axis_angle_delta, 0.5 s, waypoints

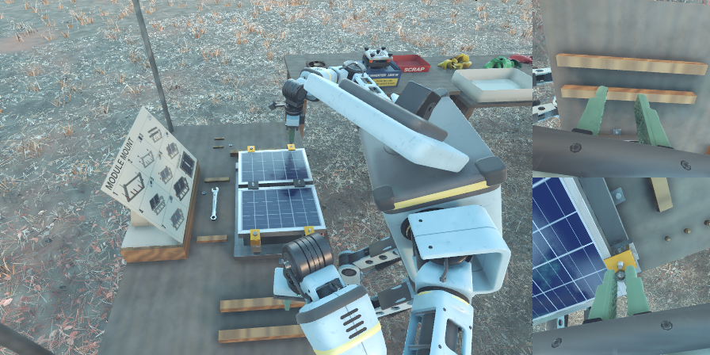R 400 -364 960, 0 0 -100, 0 -100 0, 12. L 364 331 989, 1 0 -100, 100 1 1, 34. Base. Camera 405 607 1643, 8 -72 -69, -99 -10 0

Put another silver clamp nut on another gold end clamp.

right position: -0.1 0.1 -0.7; rotation: 0.90 -0.42 0.15 0.6; gripper: 0.0
left position: 0.0 0.0 0.0; rotation: 0.82 -0.02 0.57 0.2
base: 0.0 0.0 0.0
